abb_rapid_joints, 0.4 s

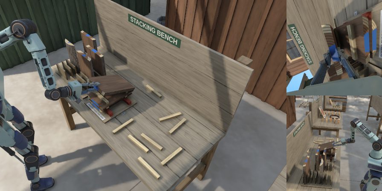R joints 17 58 -26 112 127 78 -65, 613 -193 206, 89 28 -36, -34 -11 -93, 23. Torso joints 448. Base. Camera 421 -1276 1144, 31 65 -69, 90 -43 1
MoveAbsJ [16.6,57.8,-26.2,112.3,126.8,78.2,-65.5], vmax, fine, tool0;
g_MoveTo 23.4;
Set_torso [448.2];
Set_base [0.0,0.0,0.0];

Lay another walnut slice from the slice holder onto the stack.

MoveAbsJ [25.2,75.3,-19.4,104.1,132.7,96.8,-76.0], vmax, fine, tool0;
g_MoveTo 0.0;
Set_base [0.1,-0.1,0.0];
